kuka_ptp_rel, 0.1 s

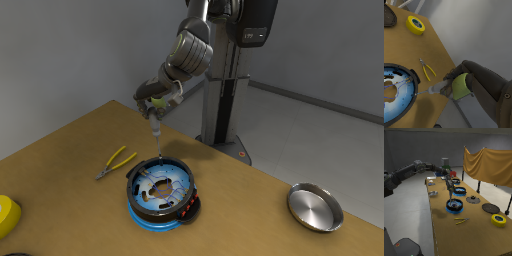R joints 121 26 -1 52 131 85 -72, 485 -456 266, -13 5 -99, -50 -87 2, 18, tips 16 31 113, 25 63 113, 9 66 115, -12 41 61, -26 46 51. Torso joints 832. Camera 909 -435 579, -73 16 -66, 20 98 2

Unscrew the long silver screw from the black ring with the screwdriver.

PTP_REL {A1 -0.05, A2 0.02, A3 0.02, A4 0.14, A5 -0.02, A6 -0.13, A7 0.13}
GRIP(2.6)
